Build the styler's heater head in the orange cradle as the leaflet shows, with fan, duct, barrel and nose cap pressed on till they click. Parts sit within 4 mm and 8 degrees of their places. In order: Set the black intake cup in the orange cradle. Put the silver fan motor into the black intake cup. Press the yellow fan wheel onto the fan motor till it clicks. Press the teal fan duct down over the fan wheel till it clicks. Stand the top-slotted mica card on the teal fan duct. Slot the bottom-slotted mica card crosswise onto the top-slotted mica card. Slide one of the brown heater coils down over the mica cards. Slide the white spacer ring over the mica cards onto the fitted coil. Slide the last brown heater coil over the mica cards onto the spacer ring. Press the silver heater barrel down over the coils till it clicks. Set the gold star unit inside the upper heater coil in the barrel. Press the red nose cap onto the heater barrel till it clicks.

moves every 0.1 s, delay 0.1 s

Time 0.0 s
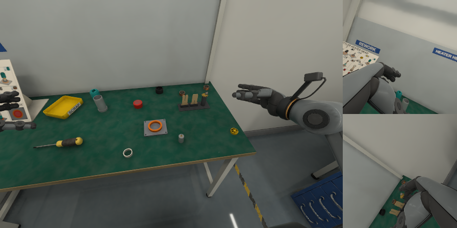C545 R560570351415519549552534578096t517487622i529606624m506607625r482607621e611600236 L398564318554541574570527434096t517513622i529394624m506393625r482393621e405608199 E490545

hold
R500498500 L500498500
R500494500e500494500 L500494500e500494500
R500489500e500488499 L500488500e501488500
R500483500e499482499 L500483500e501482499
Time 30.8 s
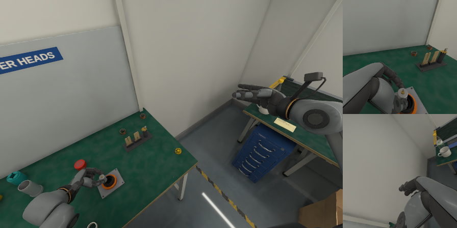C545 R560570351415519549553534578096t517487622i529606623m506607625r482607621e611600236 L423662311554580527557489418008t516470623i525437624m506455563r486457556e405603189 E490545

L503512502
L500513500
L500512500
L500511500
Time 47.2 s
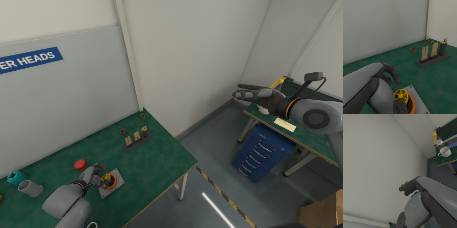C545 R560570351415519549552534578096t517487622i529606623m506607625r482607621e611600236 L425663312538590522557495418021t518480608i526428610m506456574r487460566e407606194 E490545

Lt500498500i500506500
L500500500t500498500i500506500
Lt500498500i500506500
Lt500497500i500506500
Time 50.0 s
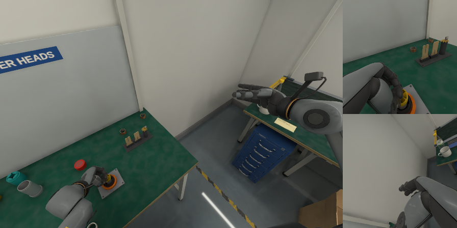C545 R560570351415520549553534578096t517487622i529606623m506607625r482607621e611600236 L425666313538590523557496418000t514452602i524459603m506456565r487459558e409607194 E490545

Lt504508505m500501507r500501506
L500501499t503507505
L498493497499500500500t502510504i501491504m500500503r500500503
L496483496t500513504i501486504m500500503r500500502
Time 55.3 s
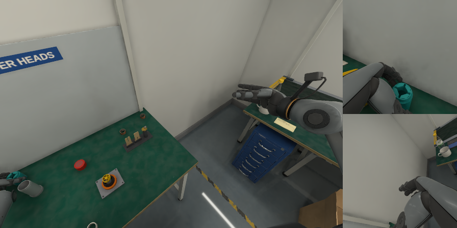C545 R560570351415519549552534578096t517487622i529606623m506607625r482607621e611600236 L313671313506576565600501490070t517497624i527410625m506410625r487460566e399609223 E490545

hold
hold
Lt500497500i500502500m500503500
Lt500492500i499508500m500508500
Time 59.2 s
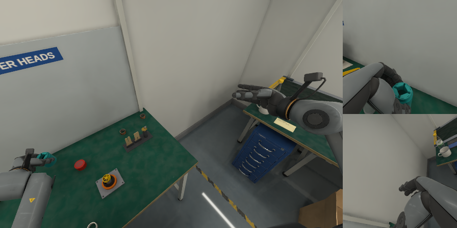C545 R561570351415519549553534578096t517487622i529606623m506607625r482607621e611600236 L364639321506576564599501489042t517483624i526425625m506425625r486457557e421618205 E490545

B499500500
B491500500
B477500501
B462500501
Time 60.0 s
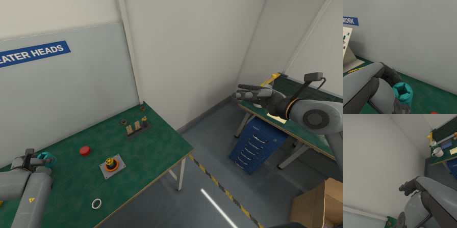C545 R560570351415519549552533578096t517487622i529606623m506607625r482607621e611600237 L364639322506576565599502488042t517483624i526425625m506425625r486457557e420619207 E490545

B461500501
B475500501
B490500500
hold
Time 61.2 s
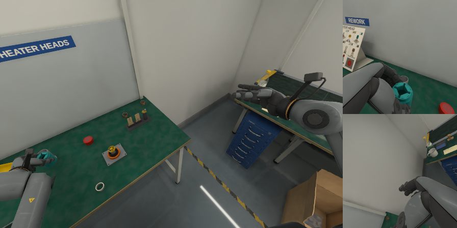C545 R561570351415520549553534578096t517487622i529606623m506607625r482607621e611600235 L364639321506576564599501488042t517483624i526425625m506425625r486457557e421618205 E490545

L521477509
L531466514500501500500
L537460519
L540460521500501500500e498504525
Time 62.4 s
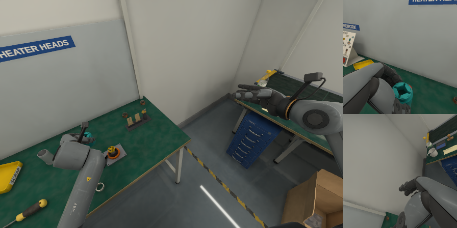C545 R560570351415519549552534578096t517487622i529606623m506607625r482607621e611600235 L410631337508576564599502486042t517483624i526425625m506425625r486457557e430624217 E490545

L515556487e510498473
L513546489
L510533492
L505518496
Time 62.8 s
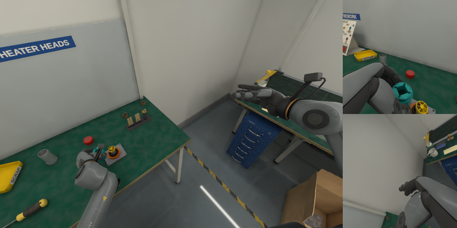C545 R560570351415519549552534578096t517487622i529606623m506607625r482607621e611600236 L416651332508576564599502485042t517483624i526425625m506425625r486457557e434623208 E490545

hold
hold
hold
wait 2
L500499501
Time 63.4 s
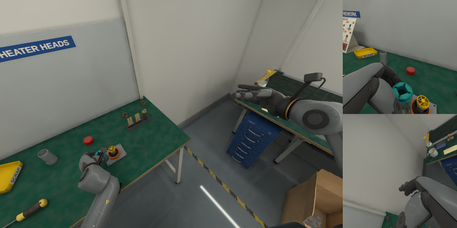C545 R560570351415519549552534578096t517487622i529606623m506607625r482607621e611600235 L416652332509576564599501485042t517483624i526425625m506425625r486457557e435623208 E490545

hold
hold
hold
L503500514499502500500
L506501529498503501500
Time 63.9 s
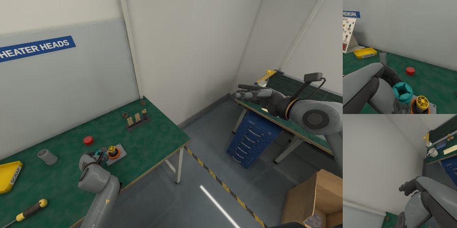C545 R560570351415519549552534578096t517487622i529606623m506607625r482607621e611600236 L416652333509576564599501485042t517483624i526425625m506425625r486457557e434623210 E490545

L506502536498503501500e495504536
L506504534498503501500
L505506525498503500500
L504509515
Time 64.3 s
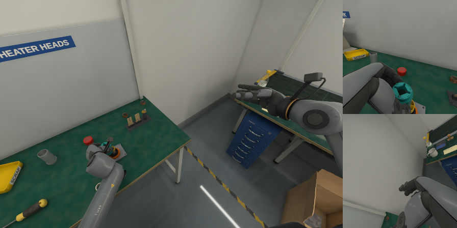C545 R560570351415520549553534578096t517487622i529606623m506607625r482607621e611600235 L419654347511578561598502480042t517483624i526425625m506425625r486457557e433625224 E490545

L501512506
L500514501
L500514500
L500513500
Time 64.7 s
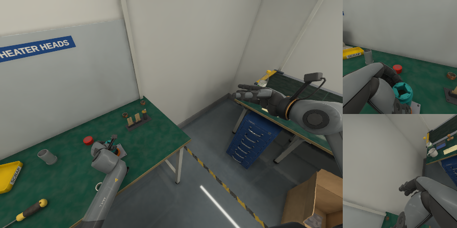C545 R560570351415519549553534578096t517487622i529606623m506607625r482607621e611600236 L419659350511579561598502479042t517483624i526425625m506425625r486457557e434625226 E490545

L500511500
L500507500
hold
hold
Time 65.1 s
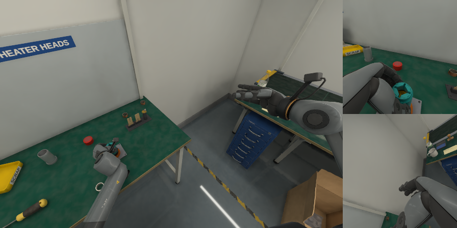C545 R560570351415519549552534578096t517487622i529606623m506607625r482607621e611600236 L419663350511579561598502479042t517483624i526425625m506425625r486457557e434625226 E490545

hold
L500501500t505455482i498523493m500523491
L500504500t505453481i498525493m500525491
L500505500
L500507499t505453481
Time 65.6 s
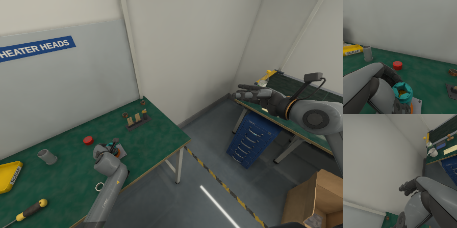C545 R560570351415519549552534578096t517487622i529606623m506607625r482607621e611600236 L419663350511578561598502479042t517483624i526425625m506425625r486457557e434625226 E490545

L500510500
L500512500499500500500e497500501
L500514500t504455483i498524494m500524492
L499516500
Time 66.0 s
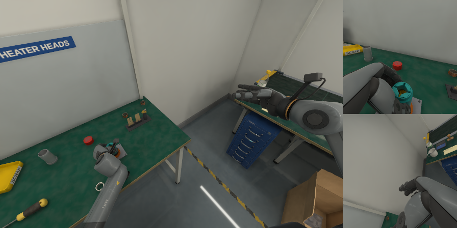C545 R560570351415519549552533578096t517487622i529606623m506607625r482607621e610600236 L419664351511578562598503479041t518483623i526425625m506425625r486457557e433625227 E490545

L499518500t504456484m500523492
L499520500
L499522500
L499523501
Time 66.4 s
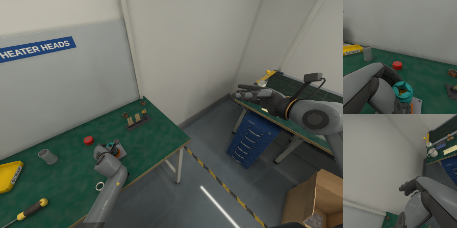C545 R560570351415519549552533578096t517487622i529606623m506607625r482607621e610600237 L419665351511577563598503479042t519483624i526424625m506425624r486457557e433625227 E490545

L499524501
hold
hold
Lt502455483i498525493m500523492
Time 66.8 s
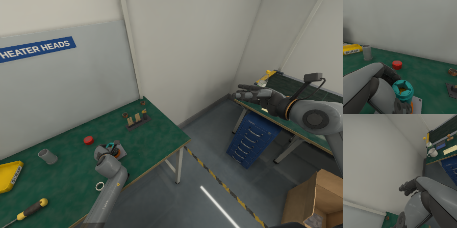C545 R560570351415519549552533578096t517487622i529606623m506607625r482607621e610600237 L419666351511577563598504479041t520483624i526425625m506425624r486457557e433625228 E490545

hold
L499514501t500473493i499514497m500513496
L500504500t500497500i500501500m500502500
L500498500t500501500i500499500m500499500
L500498501t500501500i500499500m500499500
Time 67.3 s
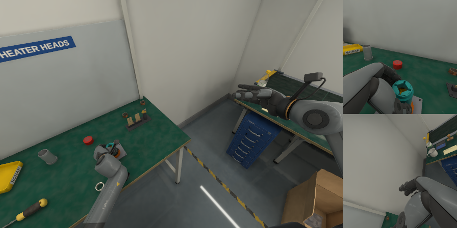C545 R560570351415519549553534578096t517487622i529606623m506607625r482607621e611600236 L419665350511579561598502479045t520485624i526423625m506424624r486457557e434625226 E490545

Lt500501500i500498500m500499500
Lt501502500i500498500m500498500
L500496499t500507500i501492500m500492501r500501503
L499490498t498508500i501491500m500488501r500502506
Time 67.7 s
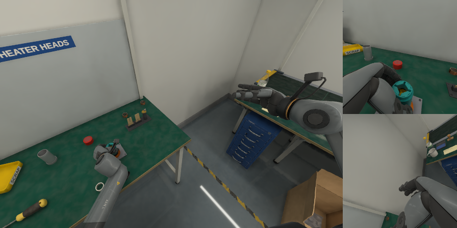C545 R560570351415519549552534578096t517487622i529606623m506607625r482607621e611600236 L419664350511579561598502479051t520488624i527420625m506420624r486457557e434625226 E490545

L499484495t498505500i501494500m500491500r500503507
L499477493t498502500i500499500m500498500r500501506e496499493
L499476493t499500500m500502500r500500504
L499480494t499499500
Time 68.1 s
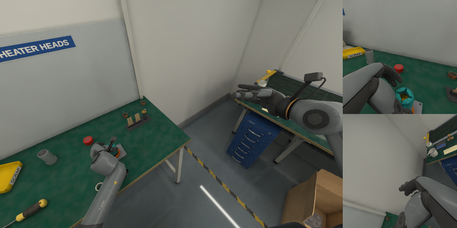C545 R560570351415519549552534578096t517487622i529606623m506607625r482607621e611600236 L419655347511579561598502479063t518493624i527414625m506413625r487459565e433625223 E490545

L499488496
L500495499r500500501
hold
hold
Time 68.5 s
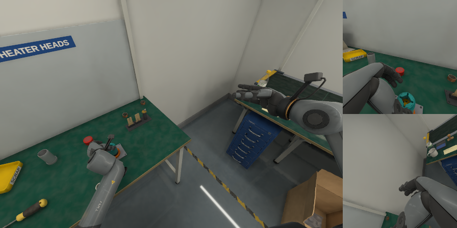C545 R560570351415519549552534578096t517487622i529606623m506607625r482607621e611600236 L419652346511579561598502479062t517492624i527414625m506414625r487459567e433625223 E490545

hold
hold
L500501500
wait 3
L499499508497505502500t500496500i500504500m500505500
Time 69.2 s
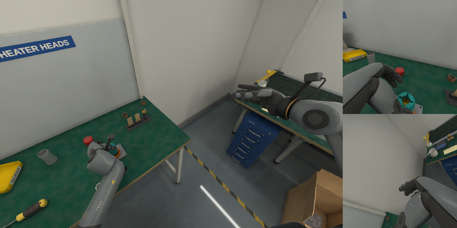C545 R560570351415519549552534578096t517487622i529606623m506607625r482607621e611600236 L419652346511579561598502479062t517492624i527414625m506414625r487459567e433625223 E490545

L499498518494510504500t500490500i499510500m500511500
L498497527492515506500t500489500i499511500m500512500
L498497532490518507500t500489500i499512500m500512500
L498496534489520507500t500490500i499513500m500513500e474488538
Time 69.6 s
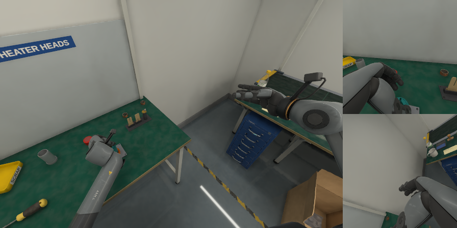C545 R560570351415519549553534578096t517487622i529606623m506607625r482607621e611600236 L418652356516586548591506459039t517482624i526426625m506427625r487459567e426622234 E490545

L498495534489520507500t500491500i499506500m500506500e475484539
L498495534489520507500t500491500i499506500m500506500e479482540
L498496533489519507500t501490497i499507498m500506497r500500499
L499496527491515506500t500499500i500503500m500502500r500501500
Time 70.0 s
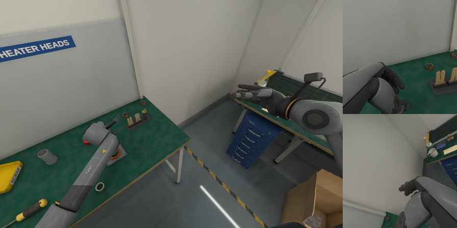C545 R561570351415519549553534578096t517487622i529606623m506607625r482607621e611600236 L417650370518595528575505434018t517470623i525436625m506436624r487459566e417615251 E490545

L499496519494511504500t500496499i500503499m500502499
L500498509497506502500t501486496i499507498m500506498r500500498
L499499502t499500500i500501500m500501500r500499500
Li500497501m500497501r500500501
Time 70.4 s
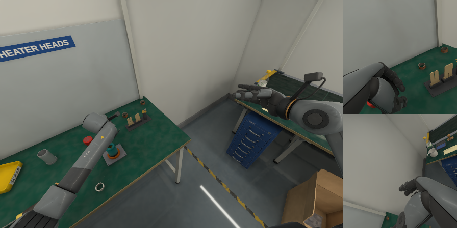C545 R560570351415519549553534578096t517487622i529606623m506607625r482607621e611600235 L417649375516597520567504426003t518461621i525442623m506441623r487460565e415611257 E490545

hold
Lt500504501 B501500499
B510500494
B524500484
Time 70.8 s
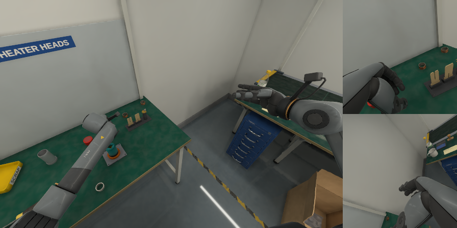C545 R560570351415519549552533578096t517487622i529606623m506607625r482607621e611600237 L416649376516596521567504426017t517470623i525437625m506436624r487460567e415612258 E490545

B535499476
L501504507 B535499475
L501503505 B525499483
L500499498
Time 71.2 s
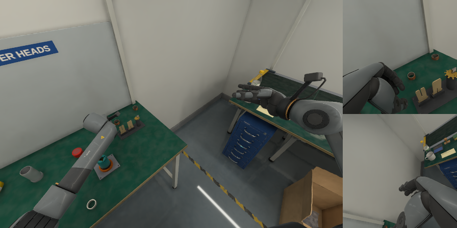C545 R561571350415520549553534578096t517487622i529606623m506607625r482607621e611599232 L417650374516597519567503426017t517470623i525437625m506436624r487460567e416611254 E490545

hold
hold
hold
hold
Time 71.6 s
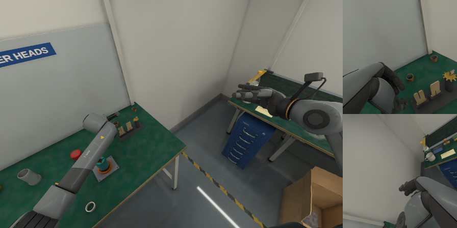C545 R560569351415519549552533578096t517487622i529606623m506607625r482607621e611600238 L417648376516596521567505426017t517470623i525437625m506436624r487460567e415612260 E490545

hold
hold
hold
L500497496
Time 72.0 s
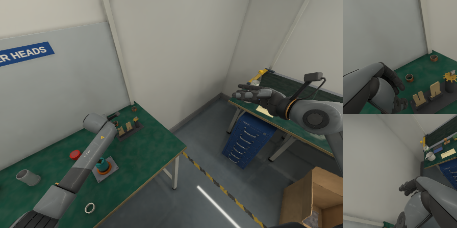C545 R560570351415519549552534578096t517487622i529606623m506607625r482607621e611600235 L417650375516597520567504426017t517470623i525437625m506436624r487460567e415611257 E490545

hold
hold
L501501502
L501500501
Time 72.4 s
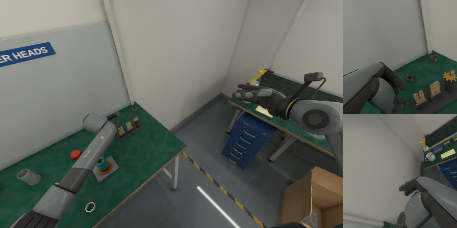C545 R560570351415520549553534578096t517487622i529606623m506607625r482607621e611600235 L417650375516597520567504426017t517470623i525437625m506436624r487460567e415611257 E490545

hold
hold
hold
hold
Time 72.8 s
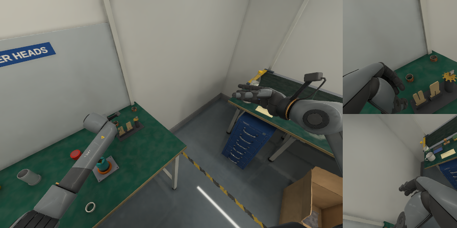C545 R560570351415519549552534578096t517487622i529606623m506607625r482607621e611600236 L417649376516597520567504426017t517470623i525437625m506436624r487460567e416611258 E490545

hold
L508510510
L514520518
L514523518
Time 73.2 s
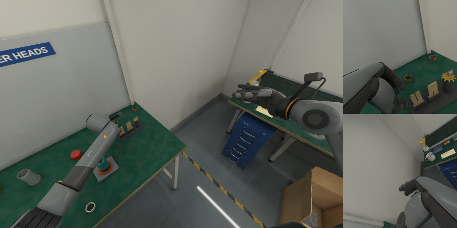C545 R561570351415519549553533578096t517487622i529606623m506607625r482607621e611600236 L420654380516597520567504426017t517470623i525437625m506436624r487460567e419611262 E490545

L510521513
L506515507
L503509502
L500504500
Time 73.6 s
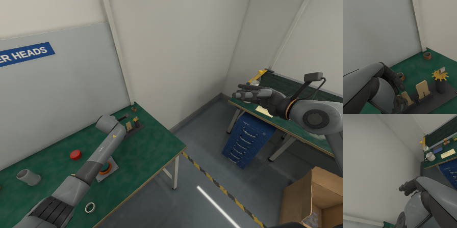C545 R560570351415519549553534578096t517487622i529606623m506607625r482607621e611600235 L423660383516597520567504426017t517470623i525437625m506436624r487460567e423610265 E490545

hold
L500500500
hold
Lt500498500i500503500m500502500
